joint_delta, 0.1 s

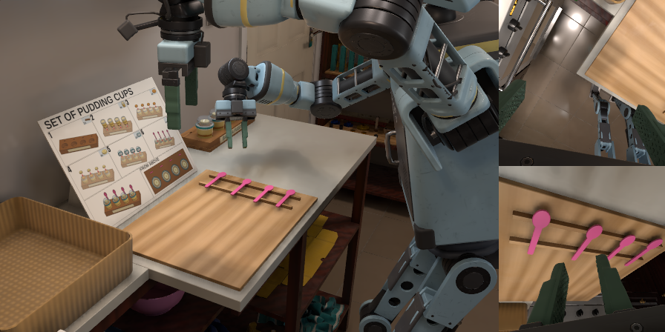R joints 59 29 -31 86 81 -102 112, 493 -169 972, -15 55 -82, -96 -28 -1, 30. L joints -24 142 41 75 130 -91 19, 507 362 1256, 0 0 -100, 0 -100 0, 110. Torso joints 494. Base. Camera 290 1198 1560, 11 -90 -43, -99 -13 2

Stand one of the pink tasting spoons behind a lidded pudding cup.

R400516542618504569597500 L500500500500500500500500 B500500500
